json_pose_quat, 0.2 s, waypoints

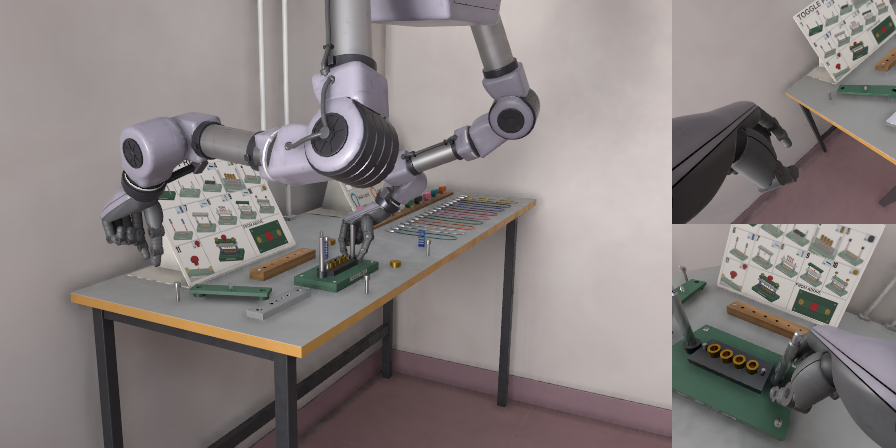R 311 -324 35, 0 34 -94, 100 -1 0, 8, tips 16 29 124, 22 61 125, 5 44 68, -12 41 60, -27 39 55. L 354 300 181, -3 -14 -99, -97 26 0, 15, tips 15 -25 124, 22 -67 126, 5 -44 74, -11 -40 66, -27 -38 59. Base. Camera -474 1121 496, 49 -84 -23, -87 -50 0
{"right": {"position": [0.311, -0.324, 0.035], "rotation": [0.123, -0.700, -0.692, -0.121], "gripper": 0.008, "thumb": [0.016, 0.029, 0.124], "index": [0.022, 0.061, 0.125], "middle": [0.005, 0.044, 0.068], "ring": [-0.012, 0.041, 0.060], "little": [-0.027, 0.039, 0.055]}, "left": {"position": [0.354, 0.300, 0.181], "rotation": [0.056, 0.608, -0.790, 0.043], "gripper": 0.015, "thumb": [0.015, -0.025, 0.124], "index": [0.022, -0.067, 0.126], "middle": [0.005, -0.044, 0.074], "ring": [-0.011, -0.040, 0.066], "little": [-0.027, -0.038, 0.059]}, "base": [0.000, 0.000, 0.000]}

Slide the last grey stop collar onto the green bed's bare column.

{"right": {"position": [0.310, -0.323, 0.035], "rotation": [0.123, -0.701, -0.692, -0.121], "gripper": 0.000, "thumb": [0.016, 0.034, 0.123], "index": [0.022, 0.056, 0.124], "little": [-0.028, 0.039, 0.054]}, "left": {"position": [0.354, 0.301, 0.181], "thumb": [0.015, -0.026, 0.124], "index": [0.023, -0.067, 0.126]}}
